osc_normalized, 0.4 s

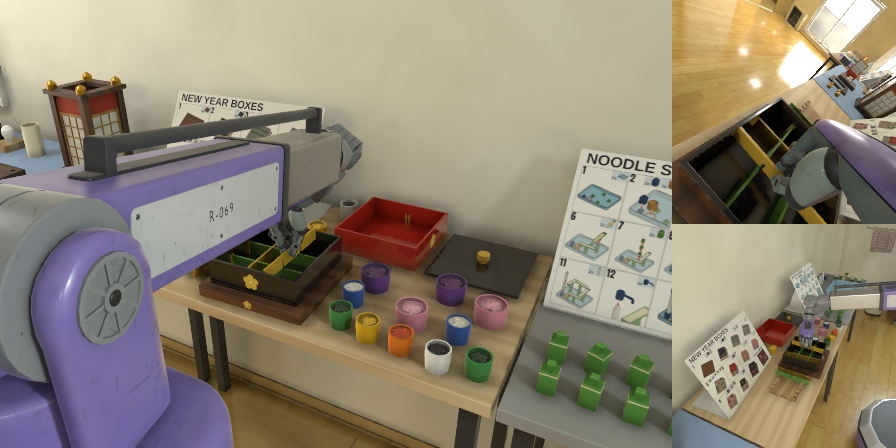R 677 191 83, 0 -8 -100, -21 97 -7, 0, tips 16 41 122, 20 56 121, 4 53 122, -12 49 119, -28 52 106. Base. Camera -119 -336 619, 79 42 -45, 47 -88 0

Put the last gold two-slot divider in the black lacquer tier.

[0.001, -0.002, -0.001, 0.030, 0.064, 0.071, 0.99, 0.000, 0.000, 0.000, 0.000, 0.000, 0.000, 0.000, 0.000, 0.000, 0.000, 0.000, 0.000, 0.000, 0.000, 0.000, 0.000, 0.000, 0.000]
